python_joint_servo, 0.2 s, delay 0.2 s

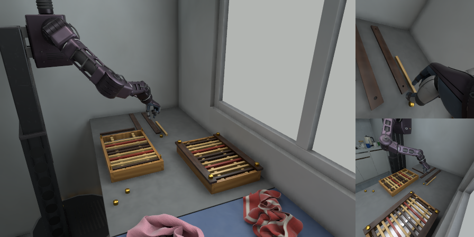R joints 31 46 -63 97 30 -49 39, 466 -169 105, -8 -2 -100, 95 29 -8, 10, tips 13 23 104, 13 55 105, 6 36 62, -8 34 55, -18 33 50. Torso joints 849. Base. Camera -52 -1330 614, 47 80 -38, 86 -51 -1
arm.servo_j([0.548, 0.811, -1.096, 1.700, 0.525, -0.862, 0.678])
arm.gripper.move(0.010)
arm.move_thumb(0.013, 0.023, 0.104)
arm.move_index(0.013, 0.055, 0.105)
arm.move_middle(0.006, 0.036, 0.062)
arm.move_ring(-0.008, 0.034, 0.055)
arm.move_little(-0.018, 0.033, 0.050)
torso.move(0.849)
base.move(0.000, 0.000, 0.000)

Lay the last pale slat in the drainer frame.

arm.servo_j([0.605, 0.601, -1.054, 1.482, 0.400, -1.001, 0.902])
arm.gripper.move(0.011)
arm.move_thumb(0.012, 0.023, 0.104)
arm.move_middle(0.006, 0.037, 0.061)
torso.move(0.850)
